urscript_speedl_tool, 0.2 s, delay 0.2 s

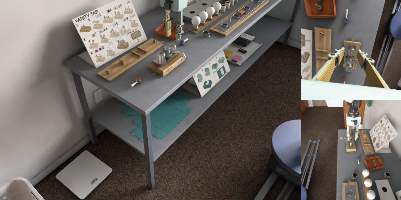R 88 868 1446, 0 100 0, 75 0 -66, 57. Base. Camera 1842, -3 69 72, 100 5 0

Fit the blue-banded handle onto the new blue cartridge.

speedl(in_tool([0.222, -0.076, 0.011, 0.00, 0.00, 0.00]), a=5)
rq_move(194)
set_base([0.000, 0.000, 0.00])
